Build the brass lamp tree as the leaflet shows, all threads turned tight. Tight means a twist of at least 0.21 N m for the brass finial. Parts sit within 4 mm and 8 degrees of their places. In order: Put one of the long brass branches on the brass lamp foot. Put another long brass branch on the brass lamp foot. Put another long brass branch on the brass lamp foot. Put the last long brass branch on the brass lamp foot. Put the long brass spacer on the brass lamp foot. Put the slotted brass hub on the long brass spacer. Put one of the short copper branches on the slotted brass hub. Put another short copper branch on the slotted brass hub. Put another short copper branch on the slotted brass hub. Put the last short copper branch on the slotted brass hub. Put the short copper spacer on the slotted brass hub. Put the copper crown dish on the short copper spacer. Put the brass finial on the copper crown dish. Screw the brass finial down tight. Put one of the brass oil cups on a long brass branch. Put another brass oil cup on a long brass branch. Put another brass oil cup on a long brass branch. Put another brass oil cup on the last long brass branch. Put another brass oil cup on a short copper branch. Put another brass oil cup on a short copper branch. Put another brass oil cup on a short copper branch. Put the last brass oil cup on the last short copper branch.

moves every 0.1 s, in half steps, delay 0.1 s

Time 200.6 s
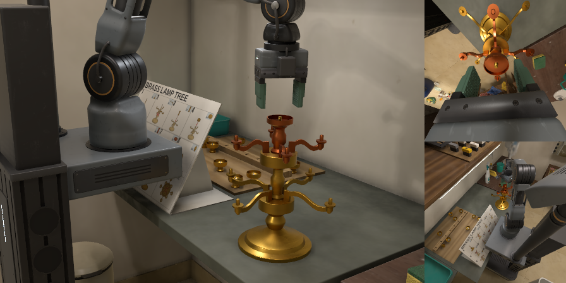C516 R533554514501600500597499525066e461473549

R473500625500412500500
R472510627502410500500
R473518625502408502500
R473522623500408502500
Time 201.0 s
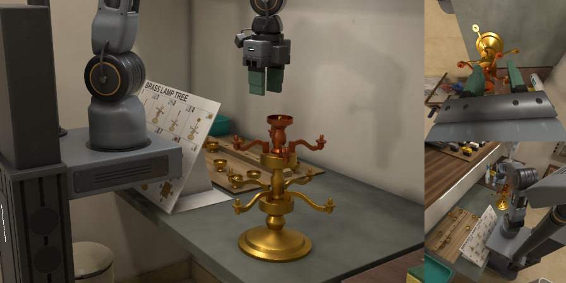C516 R528555539501600500563500577043e451471555

R474526619502406500500
R474528617502406500500
R474528615502408500500
R474530615502406500500
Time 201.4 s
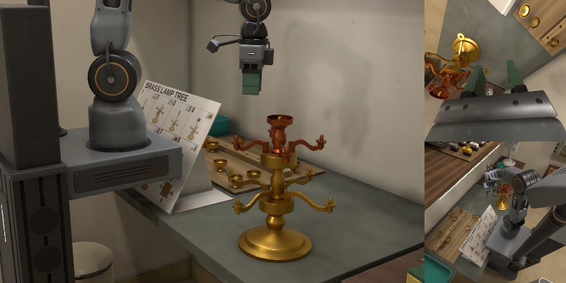C516 R522560564500600499501501600043e448471557

R475532611502406500500
R477534612502406500500
R477534612502408500500
R475534609502408500500
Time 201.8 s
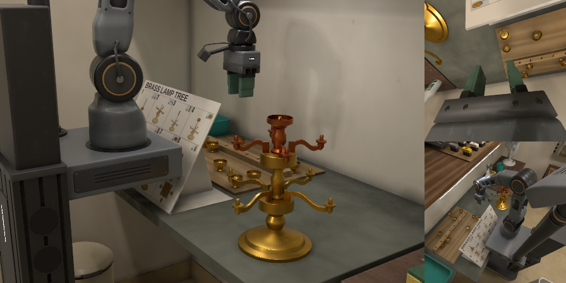C516 R517567587501600499439501579043e452471561

R475536609502406500500
R475536609502406500500
R475538608502406500500
R475540608502406500500
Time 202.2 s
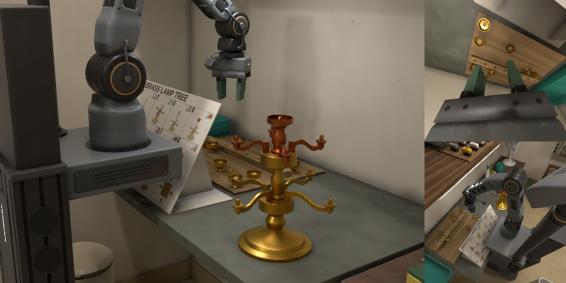C516 R512574609501600499403501524043e459473570

R475542608502406500500
R475542608502408500500
R475546609502408500500
R475548611502406500500
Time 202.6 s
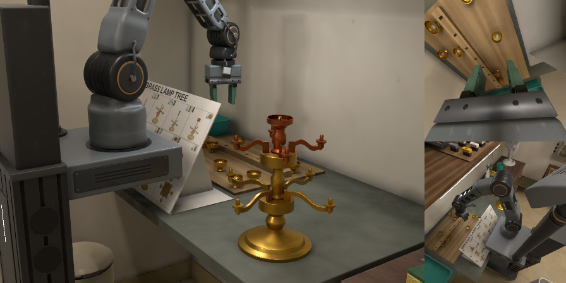C516 R506582631501600500409501458043e465479584

R475552611500406500500
R475552611500408500500
R472558613502406500500
R473562613502406502500
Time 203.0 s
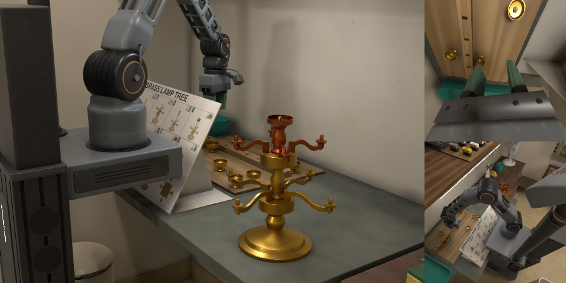C516 R501592655501600500455500411043e468490601

R475570611502408500500
R475576609502412500500
R478578594502422500500
R482578576502432500500
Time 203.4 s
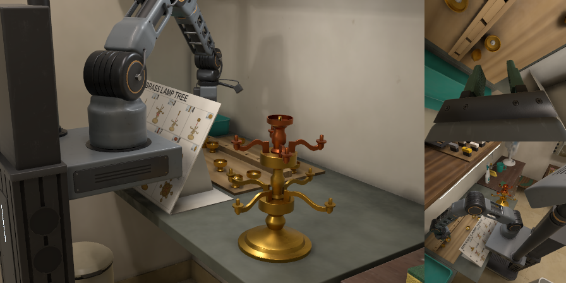C516 R496604674501600500510500401043e469502614

R490566549502450500500
R496550526502466500500
R498526510502482500500
R500510502
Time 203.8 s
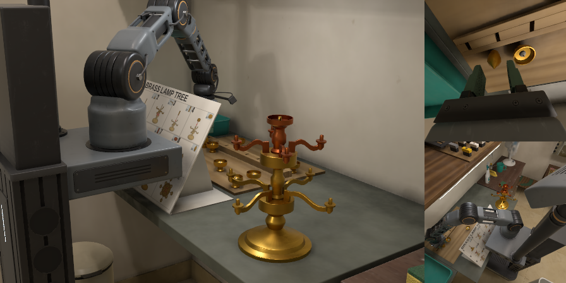C516 R494618686500600500549500413043e469517624

hold
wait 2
R500500500500500500495
hold
hold
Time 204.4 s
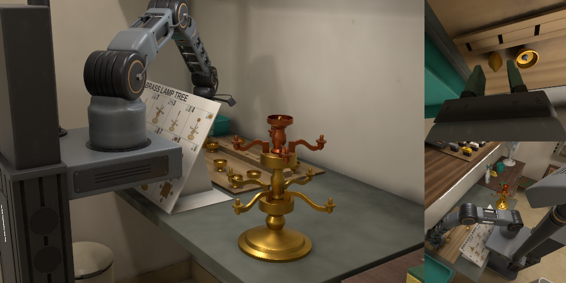C516 R494619686500600501550500413043e469517624

hold
R500502500
R500510500500502500500
R500520500
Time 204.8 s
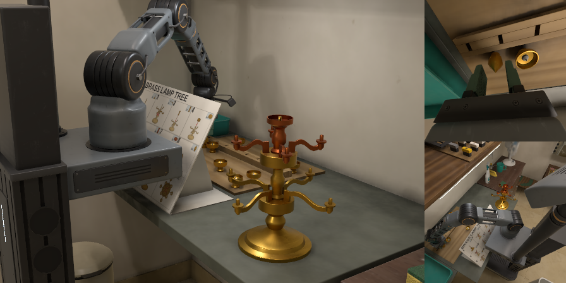C516 R494620686500600501549500413038e469518624

R500530500
R500534500
R500532498
R500524498
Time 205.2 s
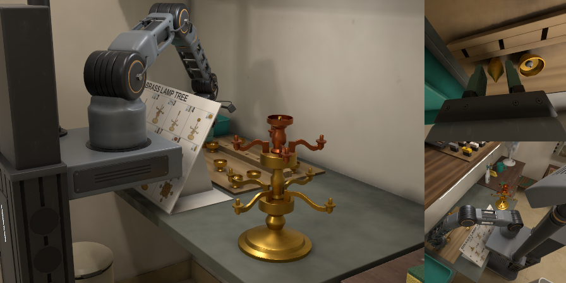C516 R493626686500600500549500413038e470522625

R502512500
hold
R500500500
R498500500500500500462
hold
R500500500
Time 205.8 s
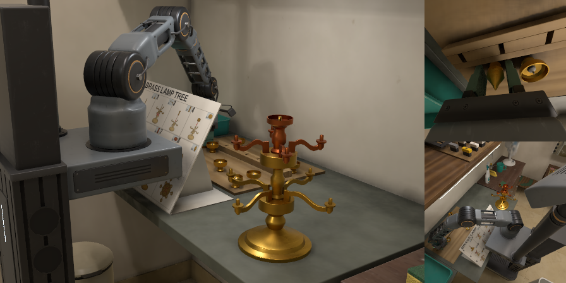C516 R493628686500600501549500413038e470523626

hold
hold
hold
hold
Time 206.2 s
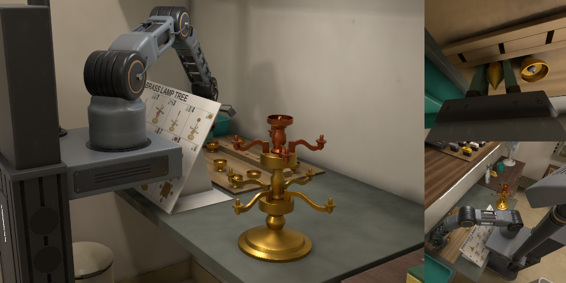C516 R494628686500600501549500413029e470523626

hold
R500478498500502500500
R501452494500506500500
R506420477500512500500
R511402457500518500500
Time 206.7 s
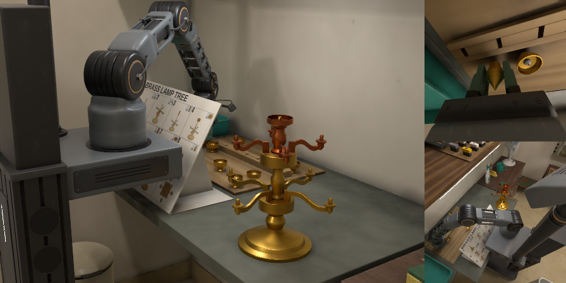C516 R494622685500600501546500411029e469520625

R516394434500524500500
R519400414500526500500
R524408398498528500500
R525416392498530502500
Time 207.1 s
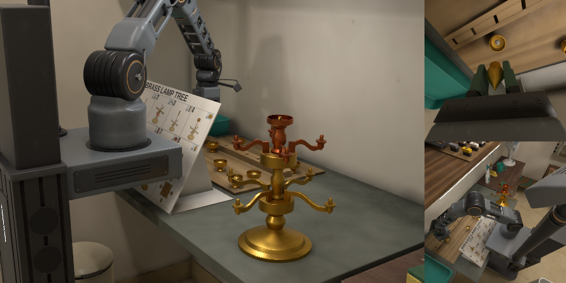C516 R498599668501600501528501404029e468496608

R527424389498532502500
R528428385498532500500
R528434381498532500500
R527438379500534500500
